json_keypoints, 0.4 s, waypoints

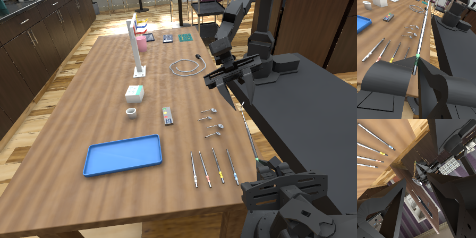R 322 -73 995, 3 87 -49, -87 27 41, 38. L 331 67 924, -5 -90 -44, -100 5 2, 5. Camera 537 320 1315, -10 -76 -64, -98 19 -7
{"right": {"points": [317.6, -177.6, 1053.8, 346.7, -80.8, 983.1, 296.6, -65.5, 1006.9]}, "left": {"points": [336.9, 174.8, 976.0, 318.2, 67.7, 923.9, 343.0, 66.5, 923.4]}}

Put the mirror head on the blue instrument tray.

{"right": {"points": [319.6, -179.0, 1053.1, 329.0, -88.0, 970.3, 317.7, -60.3, 1019.4]}, "left": {"points": [336.8, 174.7, 976.1, 320.4, 67.4, 924.0, 340.7, 66.5, 923.5]}}
